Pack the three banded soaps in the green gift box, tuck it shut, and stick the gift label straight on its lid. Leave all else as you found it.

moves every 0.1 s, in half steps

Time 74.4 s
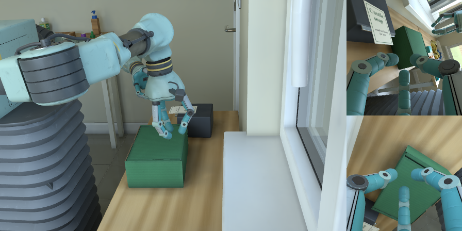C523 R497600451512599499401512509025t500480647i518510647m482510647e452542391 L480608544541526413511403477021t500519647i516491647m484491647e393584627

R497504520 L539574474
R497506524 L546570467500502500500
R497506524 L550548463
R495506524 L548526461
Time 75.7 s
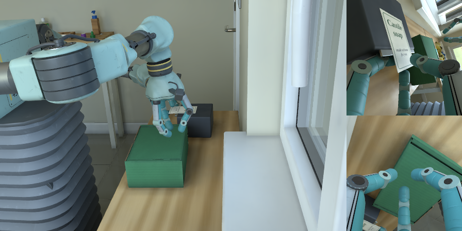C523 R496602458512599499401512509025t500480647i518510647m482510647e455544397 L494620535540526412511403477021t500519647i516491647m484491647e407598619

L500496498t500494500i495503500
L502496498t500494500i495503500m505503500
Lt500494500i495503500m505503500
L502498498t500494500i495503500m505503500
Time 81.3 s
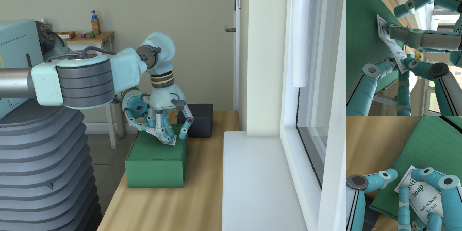C523 R497614471512599499401512509025t500480647i518510647m482510647e460551408 L480609477540529413551414495000t500507647i505496646m493496646e433618589

hold
R498500498
hold
R498502498
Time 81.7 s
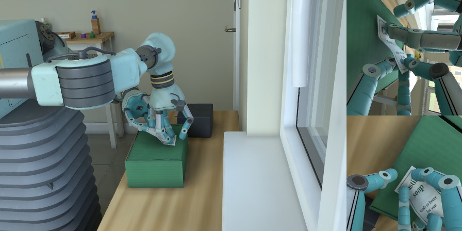C523 R497614471512599499401512509025t500480647i518510647m482510647e460551408 L480609477540529413551414495000t500507647i505496646m493496646e433618589

R498502498
hold
hold
hold
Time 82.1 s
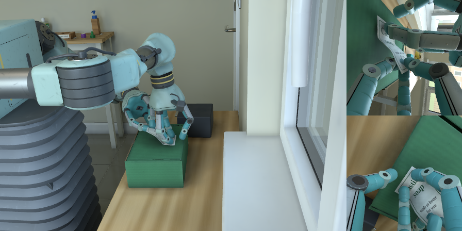C523 R497614471512599499401512509025t500480647i517510646m482510647e460552408 L480609477540529413551414495000t500507647i505495646m493496646e433618589

hold
Ri501500500
Rm500501500
hold
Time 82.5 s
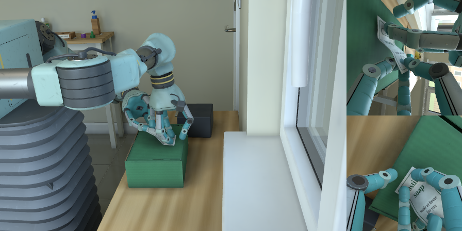C523 R497614471512599499401512509025t500479647i518510646m482510646e460552408 L480609477540529413551414495000t500507647i505495646m493496646e433618589

hold
L498496498t500495498i495504497m505503497
Ri501500501 Lt500500499i499500500m501500500
Lt500501500i501499500m499499500
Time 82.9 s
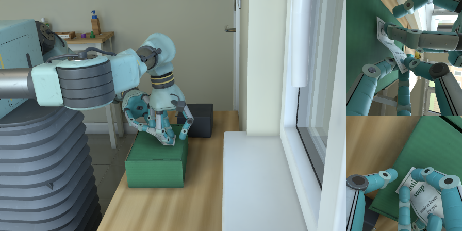C523 R497614471512599499401512509025t500479647i518510646m483511646e460552408 L480609477540529413551414495001t500508647i506495647m493495647e433618589

Rm499500500 Lt500503500i503499500m498499500
Lt500504500i504499500m496498500
Lt500506500i506498500m494497500
Li506499500m493497500
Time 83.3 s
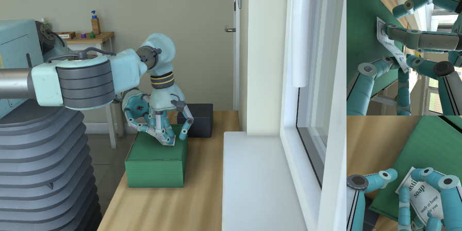C523 R497614471512599499401512509025t500479647i517510647m482510646e460552408 L480609477540529413551414495010t500514647i510492647m490493646e433618589

Li506500500m492497501
Lm493498501
Li503501500
hold
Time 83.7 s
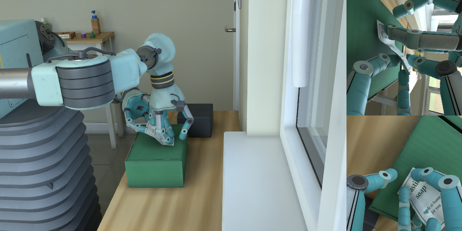C523 R497614471512599499401512509025t500479647i518510647m482510646e460552408 L480609477540529413551414495018t500515647i514492647m484491647e433618589

hold
L498496500m502501500
L498496502i499501499m504502500
L498496506i498501499
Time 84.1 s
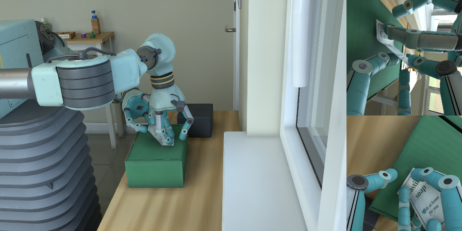C523 R497614471512599499401512509025t500479647i518510647m482510646e460552408 L480609477540529413551414495018t500515647i516492647m484491647e433618589

L498496506i497502499
L498498506i498501500
hold
hold
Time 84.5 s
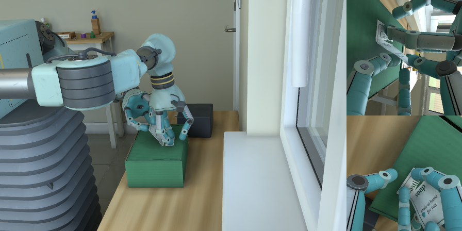C523 R497614471512599499401512509025t500479647i518510647m482510646e460552408 L480608478540529413551414495015t500515647i514493647m486493647e433617590

hold
L496498498i499499500
Ri500500499 L488498501
L478496503
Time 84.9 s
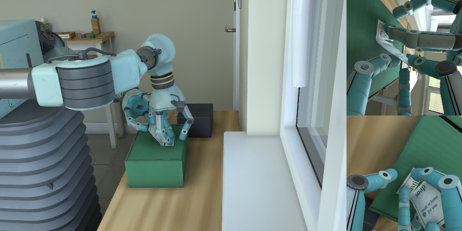C523 R497614471512599499401512509025t500479647i518510647m482510646e460552408 L480608478540529413551414495015t500515647i513492647m487493647e432617590

R498498498 L468494506e489498513
L461494510
Ri500500501 L455494513
L453494513
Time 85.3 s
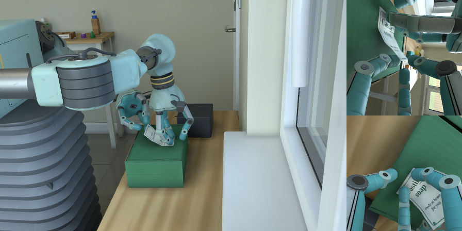C523 R497614471512599499401512509025t500479647i518510647m482510646e460552408 L474608480540529413551414495015t500515647i513492647m487493647e430617592

L465494510
hold
hold
hold
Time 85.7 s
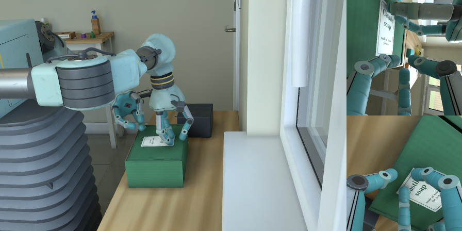C523 R497614471512599499401512509025t500479647i518510647m482510646e460552408 L471608481540529413551414495015t500515647i513492647m487493647e427618594

hold
R498504500 L501484526
R498508500i500500499 L509468556502502500500
L515456583506504500500
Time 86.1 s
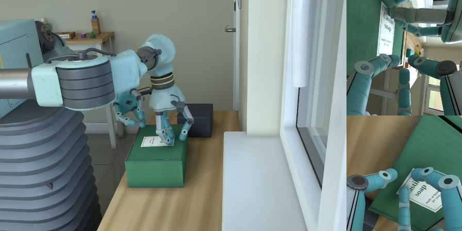C523 R497615471512599499401512509025t500479647i518510646m482510646e460552408 L471606484540529413551414495015t500515647i513492647m487493647e427615596

R498506500 L519450597514510497500
R496496500m500500501 L524446607526520495500
R492486502i500501501 L530444612540530492500
R480484505 L533442618552536491500
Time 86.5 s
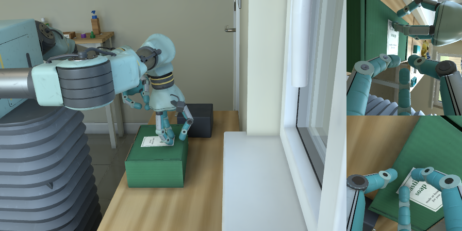C523 R496615471512599499401512509024t500479647i518510646m483510646e460552408 L475600499534538414549415482015t500515647i513492647m487493647e428594612

R468486508 L531440620559542489500
R468500506 L527436623563546488500
R476514503 L522438615561548489500
R488518501 L515450585546538493500
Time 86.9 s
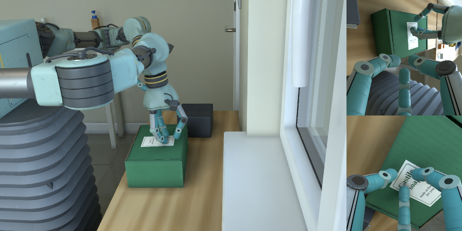C523 R492615472512599499401512509025t500479647i518511647m482510647e460552407 L480591520517565426534426443015t500515647i513492647m487493647e430573619

R496512498
R496496498
R492486500 L498494506
R480484503i499500500
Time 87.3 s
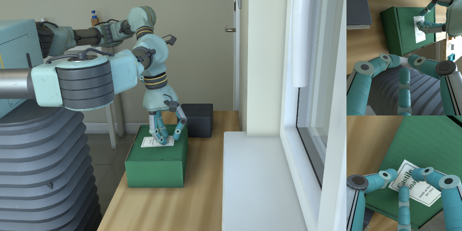C523 R492614473512599499401512509025t500479647i518511647m482510647e460552407 L481589524512571430529430435015t500515647i513492647m487493647e432569618

R468486506
R468502506
R476514503
R488518501
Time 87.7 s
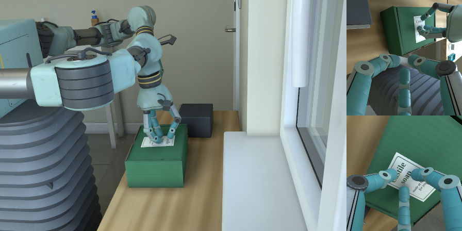C523 R488615474512599499401512509025t500479647i518510646m482510647e460552407 L480589525512571430529430435015t500515647i513492647m487493647e432569618

R494510498
R496496498
R492486498
R480484499
R466486502
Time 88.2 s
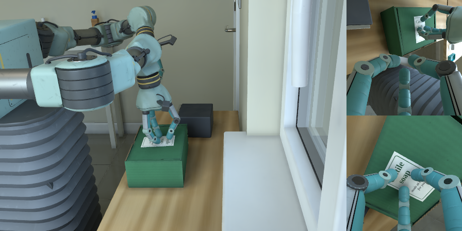C523 R487614474512599499401512509024t500479647i517510646m482510647e460552407 L481589524512571430529430435015t500515647i513492647m487493647e432569618

R468500502
R476514501
R488518501
R494512498
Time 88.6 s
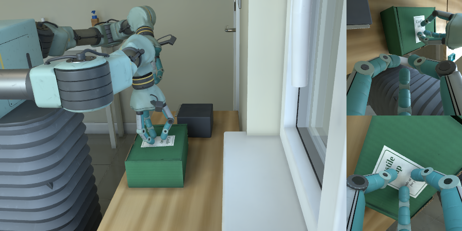C523 R483615474512599499401512509024t500479647i517510646m483510647e459553406 L480589524512571430529430435015t500515647i513492647m487493647e432569618

R496494498
R492484498
R480482499i501501501
R468486502
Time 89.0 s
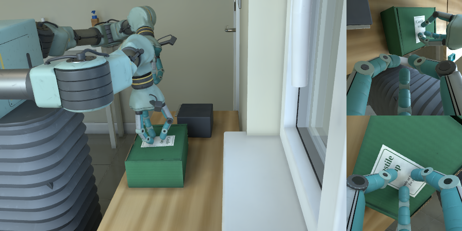C523 R483614474512599499401512509024t500479647i518510647m482510647e459552406 L481589524512571430529430435015t500515647i513492647m487493647e432569618

R468502502
R476516501
R488518499
hold
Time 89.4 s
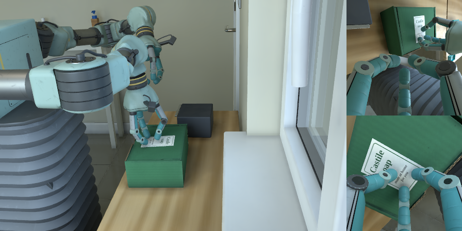C523 R479615474512599499401512509025t500479647i518510647m482510647e459553406 L480589524512571430529430435015t500515647i513492647m487493647e432569618

hold
R498506498i500501500m500501500
hold
Ri499501500
Rm500502500
L498498498
R498502498
R498484498i499502501m500502501
R498464496
